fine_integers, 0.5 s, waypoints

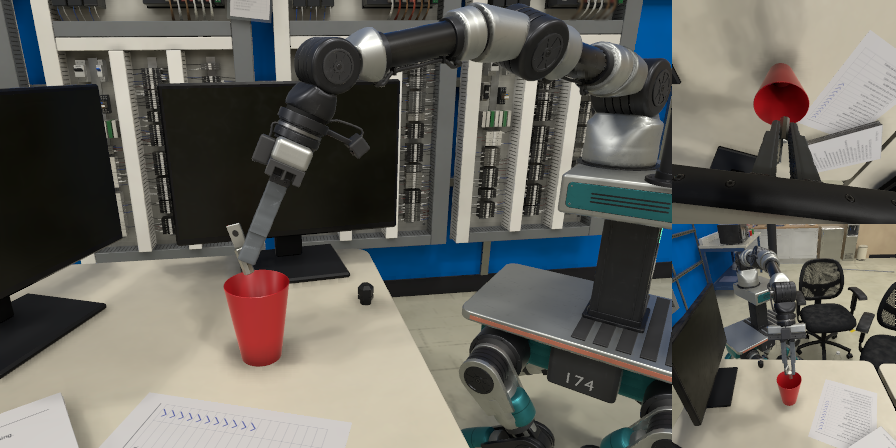R 355 744 171, 25 35 -90, -69 72 9, 14. Camera -124 1160 416, 58 -75 -31, -79 -61 -1
35462,74423,17054,-10080,25620,3411,1355

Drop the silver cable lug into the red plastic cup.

35510,74510,9168,-10067,25615,3425,0
